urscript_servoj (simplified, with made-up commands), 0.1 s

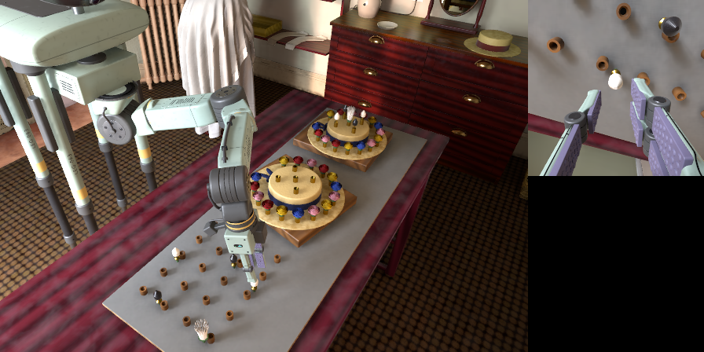R joints -26 106 88 82 -96 -92 -80, 816 -147 910, 16 7 -98, -39 92 0, 31. Torso joints 602. Base. Camera 1152 -604 1639, -44 64 -63, 82 57 1
servoj([-0.4486, 1.8459, 1.5398, 1.4311, -1.6681, -1.6086, -1.3884])
rq_move(188)
set_torso([0.602])
set_base([0.000, 0.000, 0.0000])

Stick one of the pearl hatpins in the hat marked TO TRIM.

servoj([-0.4519, 1.8250, 1.5502, 1.4457, -1.6490, -1.5934, -1.3980])
